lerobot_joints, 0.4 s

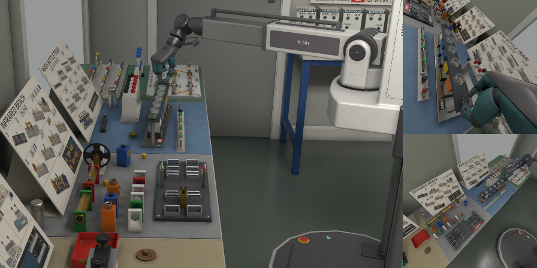R joints 15 88 237 37 -79 -78, 789 -80 117, 1 0 -100, 51 86 1, 3, tips 16 32 120, 16 67 123, 6 33 80, -8 30 72, -17 31 63. Torso joints 639. Base. Camera 61 2127 849, 23 -90 -38, -96 -26 3
{"j1.pos": 14.9, "j2.pos": 88.2, "j3.pos": 237.1, "j4.pos": 36.5, "j5.pos": -78.6, "j6.pos": -78.5, "grip.pos": 3, "thumb_x.pos": 15.9, "thumb_y.pos": 31.7, "thumb_z.pos": 120.5, "index_x.pos": 15.5, "index_y.pos": 66.6, "index_z.pos": 122.6, "middle_x.pos": 6.3, "middle_y.pos": 33.3, "middle_z.pos": 79.6, "ring_x.pos": -8.2, "ring_y.pos": 29.7, "ring_z.pos": 71.7, "little_x.pos": -17.0, "little_y.pos": 31.3, "little_z.pos": 63.1, "t1.pos": 639.5, "forward.pos": 0.0, "left.pos": 0.0, "turn_left.pos": 0.0}

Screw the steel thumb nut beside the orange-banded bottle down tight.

{"j1.pos": 14.7, "j2.pos": 88.2, "j3.pos": 229.0, "j4.pos": 35.6, "j5.pos": -76.2, "j6.pos": -74.2, "grip.pos": 0, "thumb_x.pos": 16.7, "thumb_y.pos": 44.8, "thumb_z.pos": 116.4, "index_x.pos": 17.4, "index_y.pos": 52.3, "index_z.pos": 119.8, "middle_x.pos": 7.0, "middle_y.pos": 31.9, "middle_z.pos": 73.3, "ring_x.pos": -8.0, "ring_y.pos": 28.0, "ring_z.pos": 65.7, "little_x.pos": -16.4, "little_y.pos": 30.9, "little_z.pos": 58.0, "t1.pos": 639.6, "forward.pos": -0.1, "left.pos": -0.1, "turn_left.pos": 0.0}
